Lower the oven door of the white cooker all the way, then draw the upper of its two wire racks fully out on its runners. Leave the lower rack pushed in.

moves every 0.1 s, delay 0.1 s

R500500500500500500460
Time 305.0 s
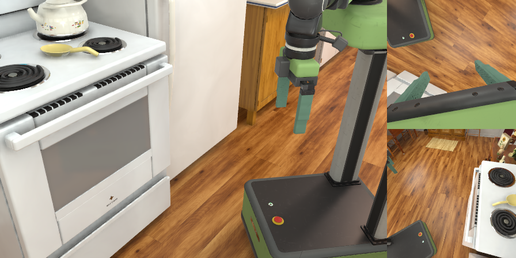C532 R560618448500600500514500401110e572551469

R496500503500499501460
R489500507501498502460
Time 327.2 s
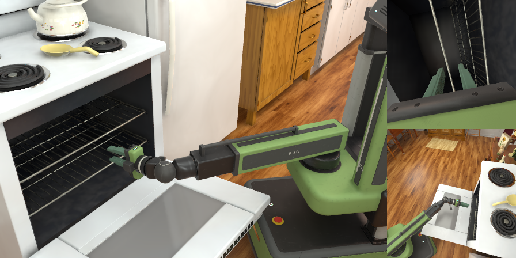C532 R425716556421513560510599492034e499707526

R451499538500500500500
R458502533499500499500
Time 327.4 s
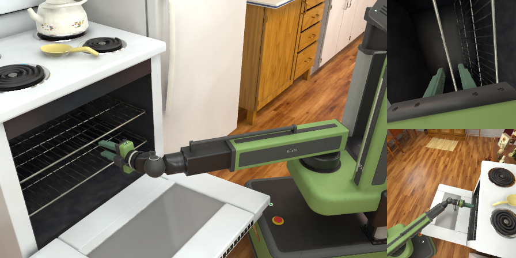C532 R416715563421512560509599493034e491707531

R467504525
R475504519498500499492
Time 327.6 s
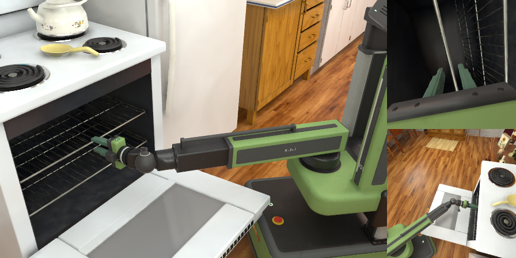C532 R409715569421512560510599493034e485707535

R484503512
R491502507499500499492
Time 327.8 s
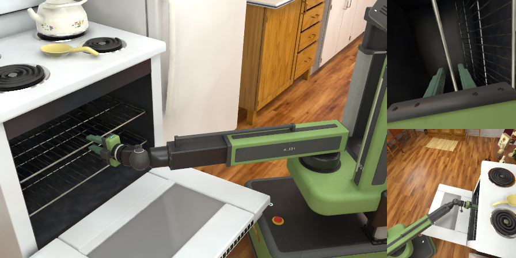C532 R405716571421513560511599492026e481707537

R496501503
R499500501500500499492
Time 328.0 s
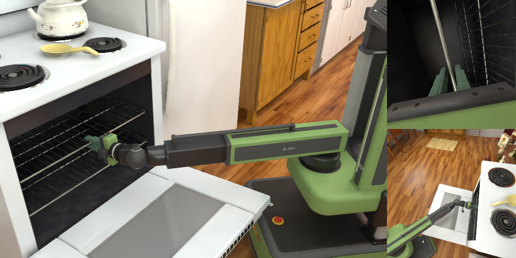C532 R403716573421514560511599491019e481707538

hold
R500501500500500500495
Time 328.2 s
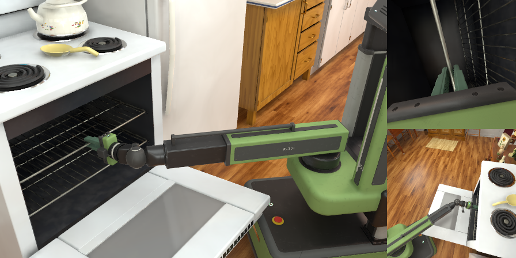C532 R403716573421514560511599492012e480707538

hold
hold
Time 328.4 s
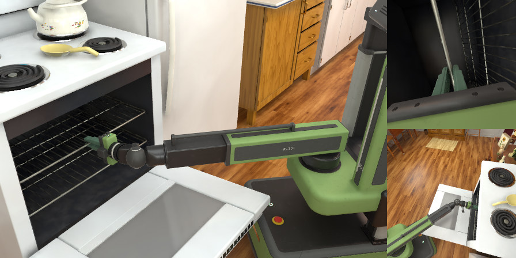C532 R403716573421513560511599492012e481707538

R506501496
R512501491499500499500
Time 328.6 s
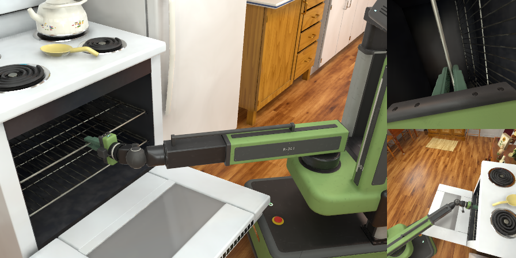C532 R403716573421513560510599492012e481707538

R523501482
R533501475
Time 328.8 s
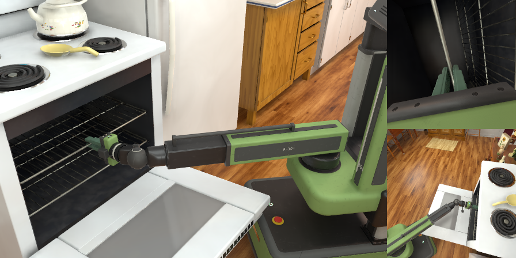C532 R406716571421513560510599492012e483707536

R541501469
R545501465
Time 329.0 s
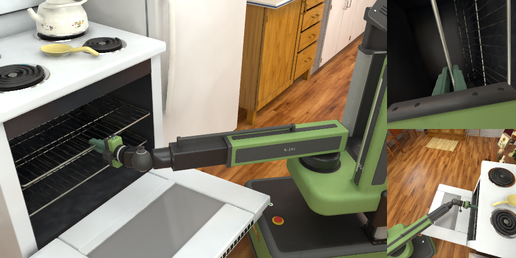C532 R412716566421513560510599492012e489707532

R548501463
R550501462
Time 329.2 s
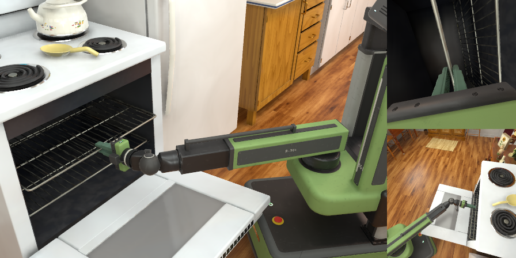C532 R419716561421513560511599492012e496707528

R551501461
R551501461
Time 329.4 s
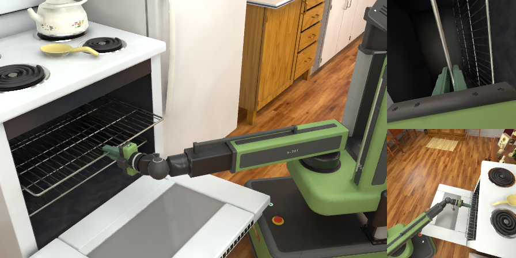C532 R428716554421513560511599492012e504707523

R551501461
R550501461
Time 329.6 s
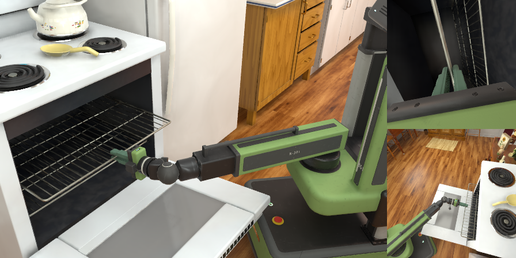C532 R436716548421513560511599492012e512707518

R548501463
R545501465
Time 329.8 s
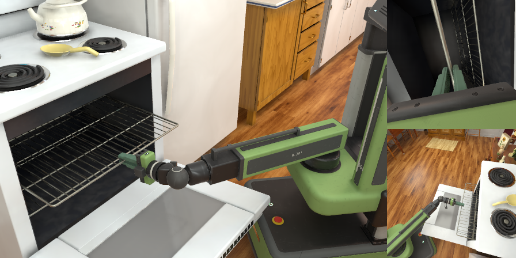C532 R444716542421513560511599492012e519707513

R539501469
R533501474
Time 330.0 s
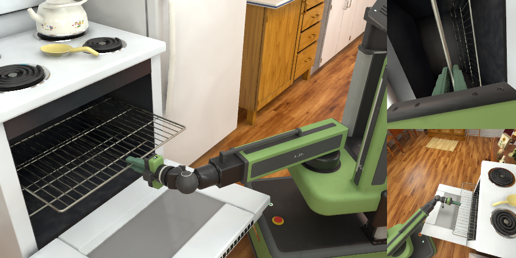C532 R451716537421513560511599492012e525707509

R526501479
R522501482
